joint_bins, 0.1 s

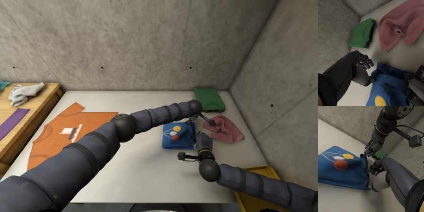R joints 14 49 -68 126 -30 -79 97, 418 -194 56, 39 -1 -92, 89 -26 37, 29, tips 15 25 125, 21 69 125, 4 69 125, -13 69 122, -28 71 109. L joints 61 -15 -86 51 36 -59 32, 558 -194 57, 4 20 -98, -76 64 10, 28, tips 15 -25 124, 21 -69 125, 4 -68 125, -12 -69 122, -28 -71 109. Torso joints 746. Base. Head 0 49. Camera 128 -1 675, 66 0 -75, 0 -100 0

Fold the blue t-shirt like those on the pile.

130 129 129 132 134 123 123 76 128 128 128 128 128 128 128 128 128 128 128 128 128 128 128 129 134 130 138 130 127 126 74 128 128 128 128 128 128 128 128 128 128 128 128 128 128 128 128 128 128 128 128 128
